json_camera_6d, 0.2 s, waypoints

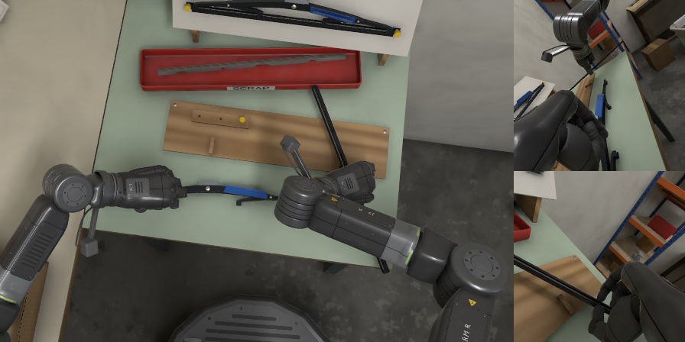R 184 13 1265, 11 5 99, 94 -33 -9, 1, tips 17 35 106, 19 57 108, 7 44 65, -10 42 59, -21 41 53. L -160 63 1223, 29 20 94, -95 17 25, 0, tips 21 -44 80, 17 -48 125, 6 -43 74, -10 -41 66, -23 -38 60. Base. Camera 1272, 0 -24 -97
{"right": {"position": [0.184, 0.013, 1.265], "rotation": [-0.326, -0.942, 0.083, 0.939, -0.333, -0.088], "gripper": 0.001, "thumb": [0.017, 0.035, 0.106], "index": [0.019, 0.057, 0.108], "middle": [0.007, 0.044, 0.065], "ring": [-0.010, 0.042, 0.059], "little": [-0.021, 0.041, 0.053]}, "left": {"position": [-0.160, 0.063, 1.223], "rotation": [0.110, 0.966, -0.235, -0.952, 0.171, 0.255], "gripper": 0.000, "thumb": [0.021, -0.044, 0.080], "index": [0.017, -0.048, 0.125], "middle": [0.006, -0.043, 0.074], "ring": [-0.010, -0.041, 0.066], "little": [-0.023, -0.038, 0.060]}, "base": [0.000, 0.000, 0.000]}

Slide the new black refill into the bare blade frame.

{"right": {"position": [0.204, 0.021, 1.269], "rotation": [-0.183, -0.980, 0.081, 0.971, -0.193, -0.143], "gripper": 0.001, "thumb": [0.017, 0.036, 0.105], "index": [0.019, 0.053, 0.106], "middle": [0.007, 0.044, 0.065], "ring": [-0.010, 0.041, 0.059], "little": [-0.021, 0.041, 0.053]}, "left": {"position": [-0.160, 0.063, 1.223], "rotation": [0.110, 0.966, -0.236, -0.952, 0.171, 0.255], "gripper": 0.000, "thumb": [0.022, -0.044, 0.081], "index": [0.017, -0.048, 0.125], "middle": [0.006, -0.043, 0.074], "ring": [-0.010, -0.041, 0.066], "little": [-0.022, -0.038, 0.060]}, "base": [0.000, 0.000, 0.000]}
